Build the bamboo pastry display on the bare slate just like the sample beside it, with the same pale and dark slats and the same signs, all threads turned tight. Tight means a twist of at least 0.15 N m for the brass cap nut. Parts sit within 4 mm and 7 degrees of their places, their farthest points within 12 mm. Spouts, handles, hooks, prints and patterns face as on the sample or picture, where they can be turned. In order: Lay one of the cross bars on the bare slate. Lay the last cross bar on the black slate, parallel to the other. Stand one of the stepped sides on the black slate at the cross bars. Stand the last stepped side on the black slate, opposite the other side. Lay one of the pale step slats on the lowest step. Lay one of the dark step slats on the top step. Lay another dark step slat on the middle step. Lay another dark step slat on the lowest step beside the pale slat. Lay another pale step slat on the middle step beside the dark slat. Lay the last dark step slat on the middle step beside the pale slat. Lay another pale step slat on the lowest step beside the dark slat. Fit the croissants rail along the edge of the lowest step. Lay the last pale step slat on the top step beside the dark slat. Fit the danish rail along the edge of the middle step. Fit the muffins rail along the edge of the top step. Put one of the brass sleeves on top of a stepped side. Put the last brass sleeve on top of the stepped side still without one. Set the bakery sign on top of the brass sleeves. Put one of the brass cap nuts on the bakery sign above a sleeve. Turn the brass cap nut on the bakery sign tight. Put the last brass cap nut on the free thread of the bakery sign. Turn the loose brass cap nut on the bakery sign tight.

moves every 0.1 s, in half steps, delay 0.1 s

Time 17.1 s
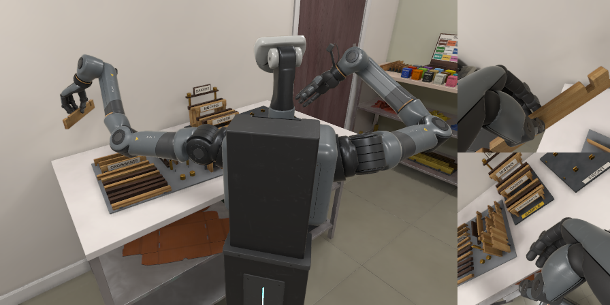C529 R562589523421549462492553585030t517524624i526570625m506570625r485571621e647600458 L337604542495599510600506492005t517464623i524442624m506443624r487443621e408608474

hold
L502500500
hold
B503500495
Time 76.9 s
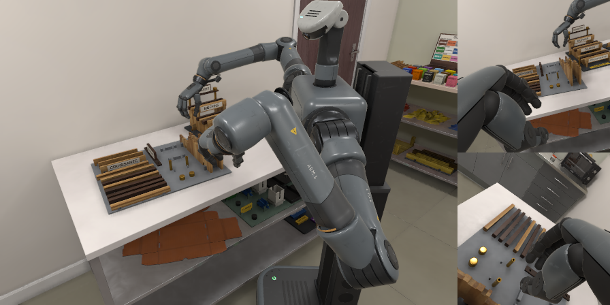C529 R453620557501600491417496445021t517528624i525565625m506566625r486566621e557559596 L493585401520589541569517430029t517476623i526430625m506430624r485430621e558612349

R500542500e500544500 L500542500e500542500
R500538500e500542500 L500540500e500540500
R498538498e498540500 L500538498e500540500
R498536498e498540500 L502536498e498538500
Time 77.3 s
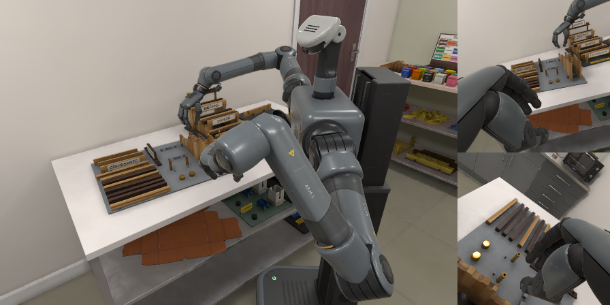C529 R453628557501600491417496445021t517528624i525565625m506566625r486566621e557568596 L493594401520589542569517430029t517476623i526430625m506430624r485430621e558621349

R500528498e502540500 L500528500e495532497
R502514500 L500514500e495518497
hold
hold
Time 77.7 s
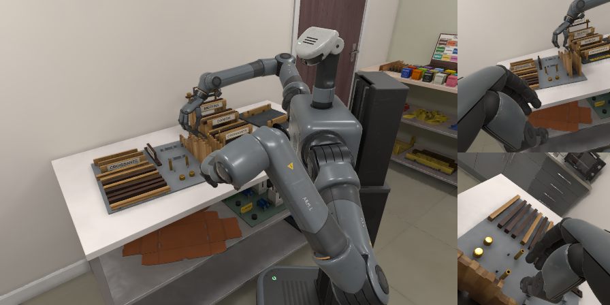C529 R453634557501600491417496445021t517528624i525565625m506566625r486566621e557576596 L493600401520589542569517430029t517476623i526430625m506430624r485430621e557628349

R500500500
hold
R500502502
R506510511500502500500
R514518521500504500500
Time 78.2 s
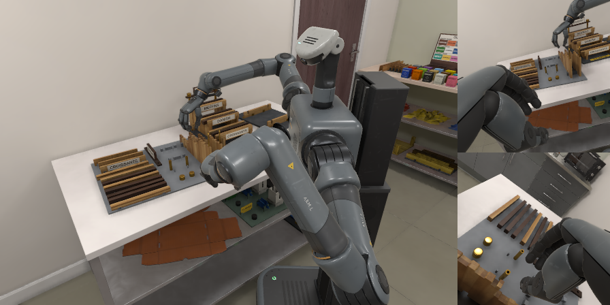C529 R453634557501600491417496445021t517528624i525565625m506566625r486566621e557576596 L494600401520589542569517430029t517476623i526430625m506430624r485430621e557628349

R514522519500504500500
R510524512
R505518505500502500500
hold
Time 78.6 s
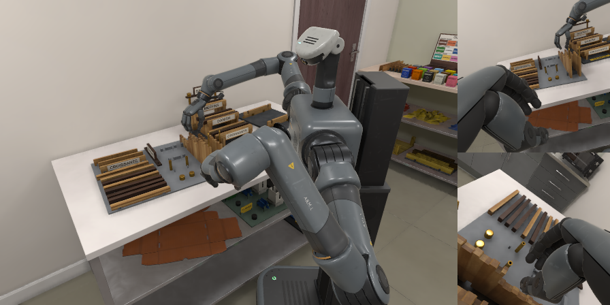C529 R455638560500600491416496447021t517528624i525565625m506566625r486566621e560574595 L494600401520589542569517430029t517476623i526430625m506430624r485430621e557628349

R500500500
hold
R500500500
R500512500
R502524500498500500500
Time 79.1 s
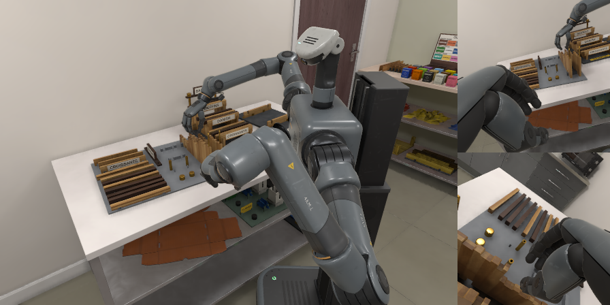C529 R455639561500600491415496447021t517528624i525565625m506566625r486566621e560574595 L494600401520589542569517430029t517476623i526430625m506430624r485430621e557628349

R502530500
R502530500
R500530500
R500530500
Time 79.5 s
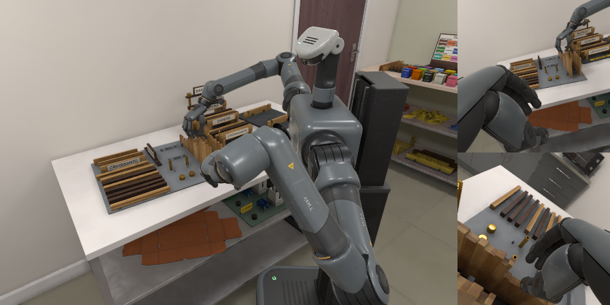C529 R455645561501600490415495447021t517528624i525565625m506566625r486566621e559575596 L494600401520589542569517430029t517476623i526430625m506430624r485430621e557628349

R500530500
R500530500
R500530500
R500530500
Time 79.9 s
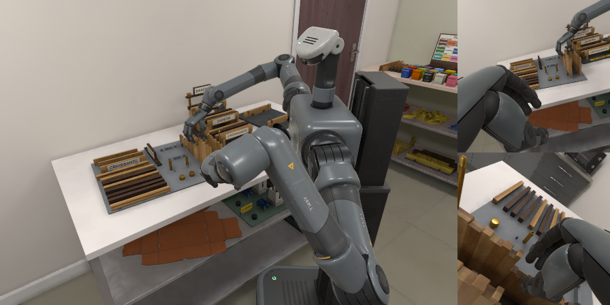C529 R455651561501600490415495447021t517528624i525565625m506566625r486566621e558578596 L494600401520589542569517430029t517476623i526430625m506430624r485430621e557628349

R500528500
R500526500
R500516500
R502506500
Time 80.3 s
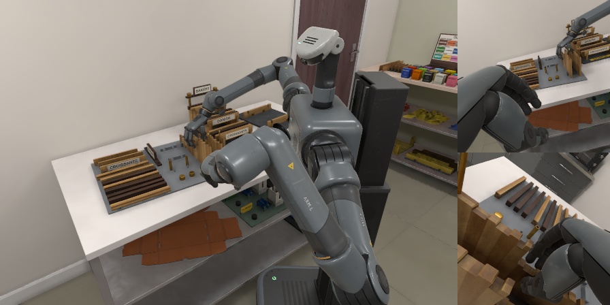C529 R455657561501600490415496447021t517528624i525565625m506566625r486566621e556580597 L494600401520589542569517430029t517476623i526430625m506430624r485430621e557628349

hold
Rt500502500i500497500m500497500r500497500
Rt500505500i500495500m500494500r500494500
Ri499495500
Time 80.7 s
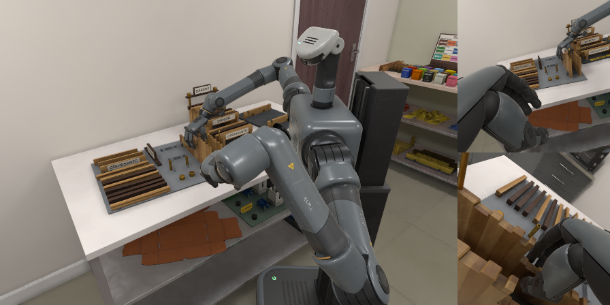C529 R456658561501600490415495447019t517529624i525564625m506564625r486564621e556581597 L494600401520589542569517430029t517476623i526430625m506430624r485430621e557628349

Rt500505500i499494500m500494500r501494500
Rt500504500i499494500m500494500r501494500
Rt500500499i499494500m500494500r501494500
Rt501506498i500496498m500498498r500494500
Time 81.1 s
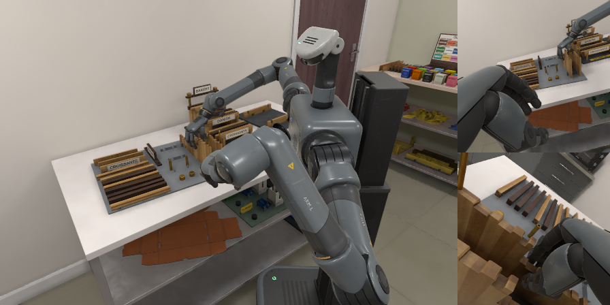C529 R456658561501600490415495447009t517532624i524558625m506557626r487557622e556581597 L494600401520589542569517430029t517476623i526430625m506430624r485430621e557628349

Rt503523492i499490495m500495497r500496498
Rt505537484i499484492m500493495r500495498
Rt505540480i498481491m500491495r501493497
Ri498479490m500489494r501493497
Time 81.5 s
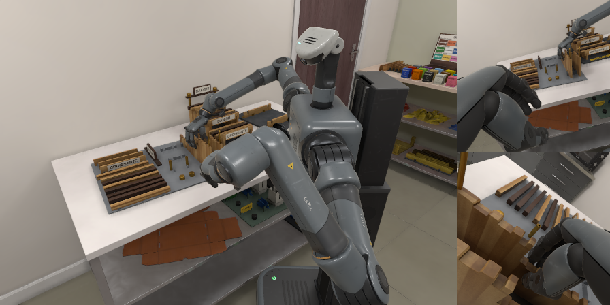C529 R456658561501600490415495447006t517534623i524557624m506556624r487556622e556581597 L494600401520589542569517430029t517476623i526430625m506430624r485430621e557628349

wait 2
Rt506537481m500489495
hold
R500498500
R500484500
R500464500
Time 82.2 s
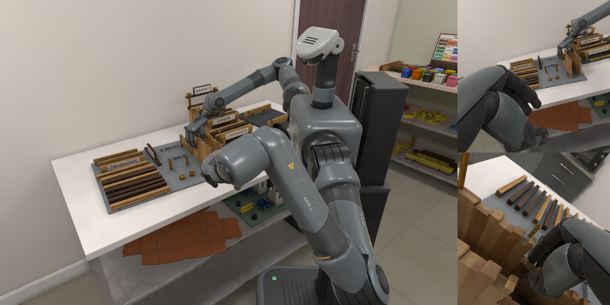C529 R456658561501600490415496447005t516535623i524557624m506557625r487556622e556581597 L494600401520589541569517430029t517476623i526430625m506430624r485430621e557628349

R500442500
R500424500500502500500
R502400509500510500500
R505384515500520500500
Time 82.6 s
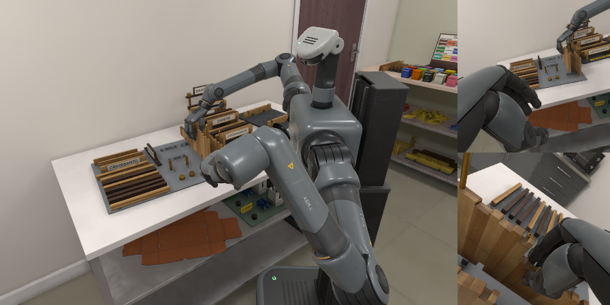C529 R455645561501600490414495448005t517535623i524557624m506556625r487555621e559576596 L493600401520589541569517430029t517476623i526430625m506430624r485430621e557628349

R508388530500540500500e547452479
R509408545500558500500e552454474
R511442555500570500500
R514476562500576500500
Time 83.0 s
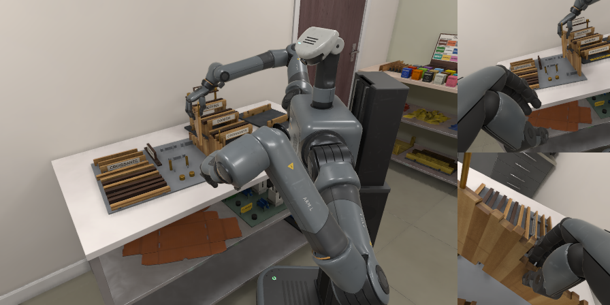C529 R457623569497600491402495480005t517535623i524557624m506556625r487555621e568566591 L494600401520589542569517430029t517476623i526430625m506430624r485430621e557628349

R513492566500578502500
R514500572500578502500
R514504589498576500500
R517504606498572500500
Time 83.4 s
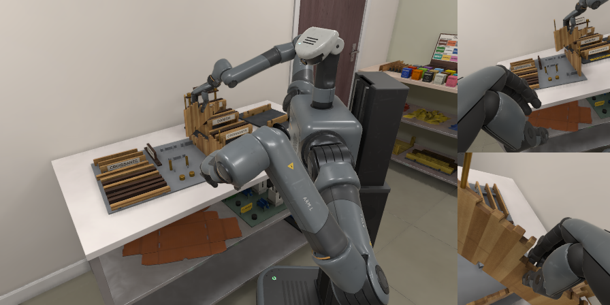C529 R460622585493600495407495537005t517535623i524557625m506556625r487555621e575556584 L494600401520589542569517430029t517476623i526430625m506430624r485430621e557628349

R518502610500558500500
R516502599502540500500
R513502574502524500500
R508500549500514500500
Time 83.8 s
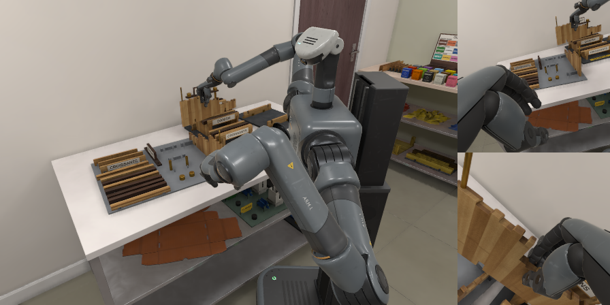C529 R463623607492600498428495569005t517535623i524557625m506556624r487555621e574554582 L493600401520589541569517430029t517476623i526430625m506430624r485430621e557628349

R503500523500508500500
R501498506
hold
hold
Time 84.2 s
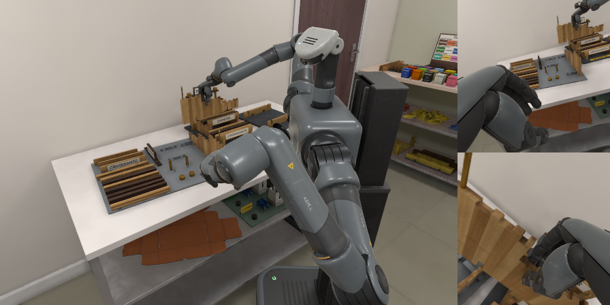C529 R464623612492600499431495573005t517535623i524557625m506556624r487555621e573554583 L493600401520589541569517430029t517476623i526430625m506430624r485430621e557628349

hold
hold
R502498500 L500498500 B498500497
B490500484
L502500500 B479501464
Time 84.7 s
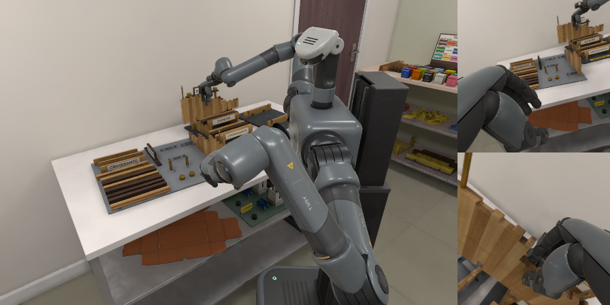C529 R465623612492600499432495573005t517535623i524557625m506556624r487555621e574554583 L493600401520589541569517430029t517476623i526430625m506430624r485430621e557628349

R510496502 L507498504 B470501447
R515494505 B467502442
B469502448
B476501461
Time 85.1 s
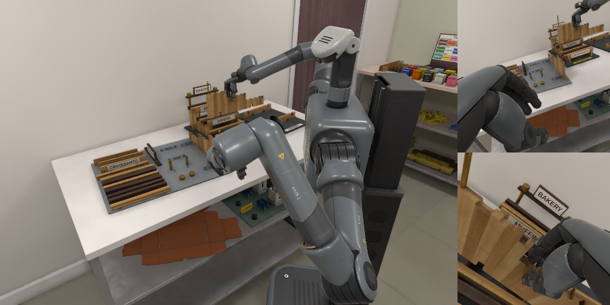C529 R502623627491600500443495582005t517535623i524557625m506556624r487555621e600554581 L498599414526589538557517420029t517476623i526430625m506430624r485430621e552628351

B488500482
R491500496 L491504496
R488502498 L493504496
L496502499
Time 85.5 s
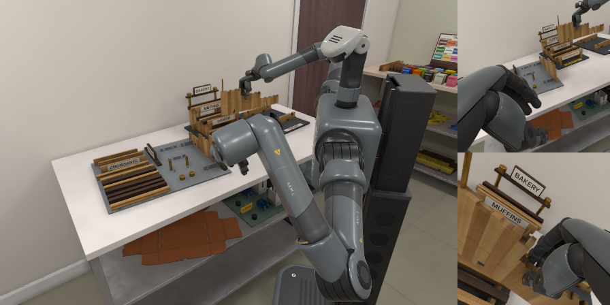C529 R514623630491600500448495585005t517535623i524557625m506556624r487555621e615554578 L499600417528589536553517417029t517476623i526430625m506430624r485430621e550628353

hold
hold
R502496498
hold
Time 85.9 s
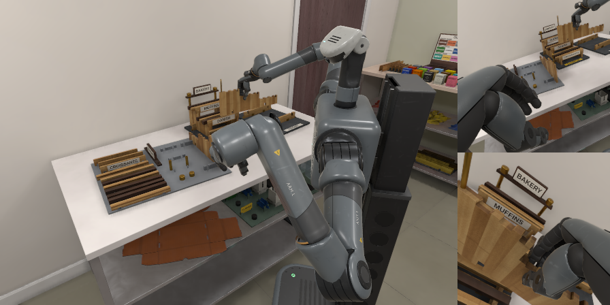C529 R513623629491600500447495585005t517535623i524557625m506556624r487555621e614554579 L499600417528589537553517417029t517476623i526430625m506430624r485430621e550628353

hold
Rm500490495r500493497
hold
R509486504500510500500
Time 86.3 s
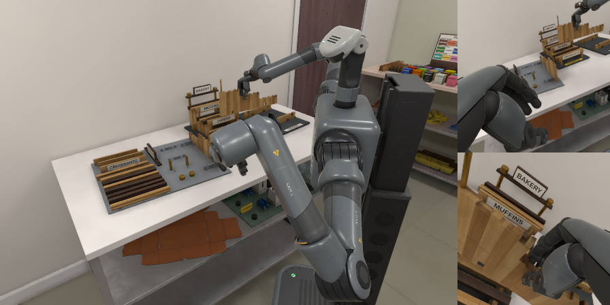C529 R513623629491600500448495585005t517535623i524557625m506556624r487555621e614554579 L498600417528589537553517417029t517476623i526430625m506430624r485430621e550628353

R518470510500524500500
R534474521500546500500
R550494535500568500500
R554512554500580500500
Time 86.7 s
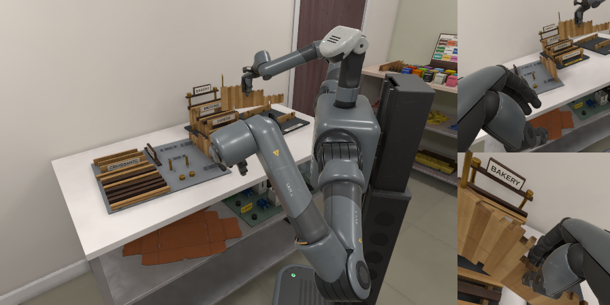C529 R519620633492600502471495595005t517535623i524557625m506556624r487555621e614552577 L498600417528589537553517417029t517476623i526430625m506430624r485430621e550628353

R548520573500582500500
R537522589500576500500
R525518595500566498500
R521516598500562500500
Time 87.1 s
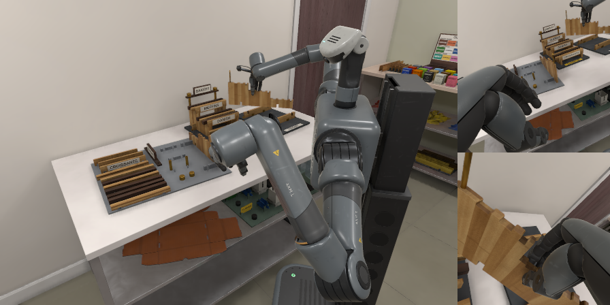C529 R528623649495600507527495596005t517535623i524557625m506556624r487555621e609559584 L498600417528589537553517417029t517476623i526430625m506430624r485430621e550628353

R524526603500560500500
R522538602500556500500e425652548
R511556584500546498500e418604522
R502564560500532498500e427566508
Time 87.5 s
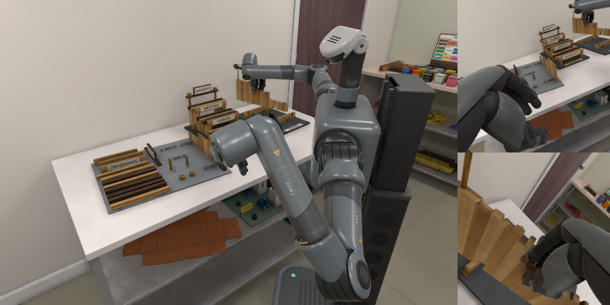C529 R532629670498600507563496577005t517535623i524557625m506556624r487555621e597589598 L499600418528589537553517417029t517476623i526430625m506430624r485430621e550628353

R501562533502520498500e453546503
R501550515e480530500
R501530504502502498500e492516500
Re496504501
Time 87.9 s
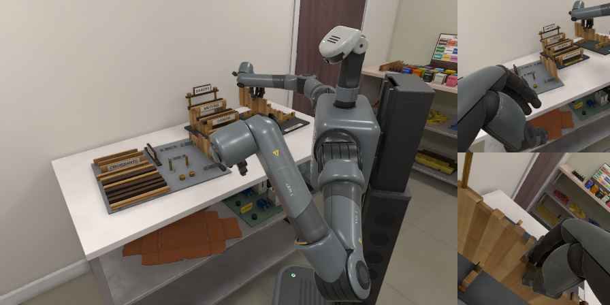C529 R532642677500600508572495569005t517535623i524557625m506556624r487555621e586600599 L498600417528589537553517417029t517476623i526430625m506430624r485430621e550628353

R500500500500500500500
hold
hold
R502500500
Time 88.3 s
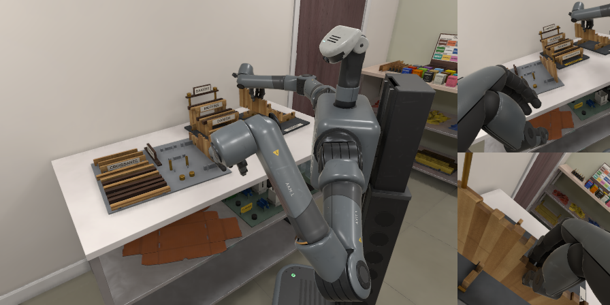C529 R532642677500600508573494569005t517535623i524557625m506556624r487555621e586601599 L498600417528589537553517417029t517476623i526430625m506430624r485430621e550628353

R502504500500500502500
R502508500501500504500
R502508502
R502508502500498502500
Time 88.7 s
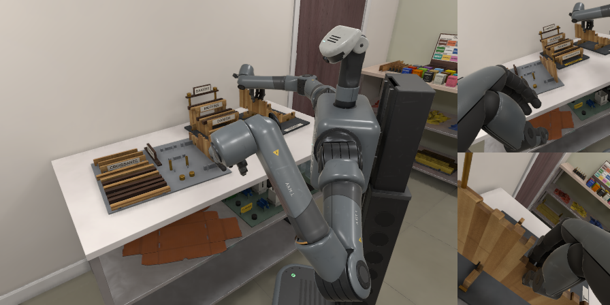C529 R532644677499600508573495568005t517535623i524557625m506556624r487555621e587601599 L498600417528589537553517417029t517476623i526430625m506430624r485430621e550628353

R500508500
R502508498500500500500
R502508498
R500510498
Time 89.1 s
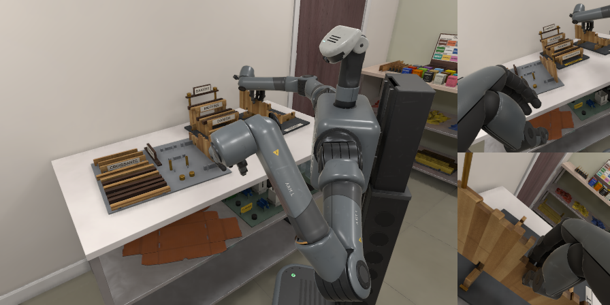C529 R532647677498600508572496569005t517535623i524557625m506556624r487555621e587601599 L498600417528589537553517417029t517476623i526430625m506430624r485430621e550628353

R500510500
R500508500
R500508500
R500510498
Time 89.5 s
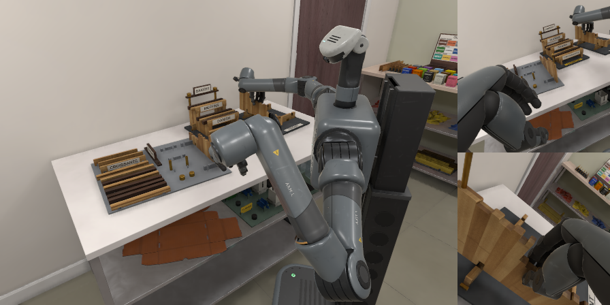C529 R532649677498600508572496569005t517535623i524557625m506556624r487555621e587602599 L498600417528589537553517417029t517476623i526430625m506430624r485430621e550628353

R500510498
R500510500
R500510500i498479490m500491496r500492496
R500510500
